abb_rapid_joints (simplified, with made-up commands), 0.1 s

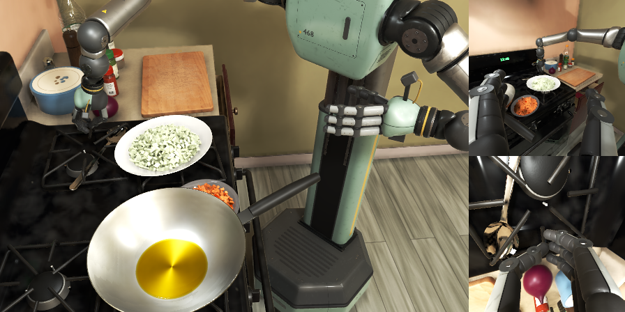R joints 98 43 -111 67 -78 -8 153, 655 -463 68, 14 -30 -94, 75 -59 30, 0, tips 0 -6 142, 23 4 145, 0 10 146, -23 5 144. L joints -10 54 39 129 -60 45 153, 403 227 334, 24 -97 -7, -97 -24 -10, 126, tips 0 76 145, 23 -74 147, 0 -74 147, -23 -74 147. Torso joints 871. Camera 1086 569 840, -54 -52 -66, -69 72 -1
T_ROB_R: MoveAbsJ [98.2,43.1,-110.8,66.7,-77.7,-7.9,153.2], v10, fine, tool0;
T_ROB_R: g_MoveTo 0.0;
T_ROB_R: Set_thumb [0.0,-5.6,141.8];
T_ROB_R: Set_index [23.0,4.3,144.6];
T_ROB_R: Set_middle [0.0,10.2,146.1];
T_ROB_R: Set_ring [-23.0,4.5,144.4];
T_ROB_L: MoveAbsJ [-10.0,54.3,39.2,129.5,-60.0,44.8,152.5], v10, fine, tool0;
T_ROB_L: g_MoveTo 126.1;
T_ROB_L: Set_thumb [0.0,75.7,144.9];
T_ROB_L: Set_index [23.0,-74.1,146.5];
T_ROB_L: Set_middle [0.0,-74.1,146.5];
T_ROB_L: Set_ring [-23.0,-74.1,146.5];
Set_torso [870.8];

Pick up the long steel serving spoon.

T_ROB_R: g_MoveTo 24.2;
T_ROB_R: Set_thumb [0.0,-21.8,144.6];
T_ROB_R: Set_index [23.0,18.5,147.1];
T_ROB_R: Set_middle [0.0,20.6,146.9];
T_ROB_R: Set_ring [-23.0,18.8,146.9];
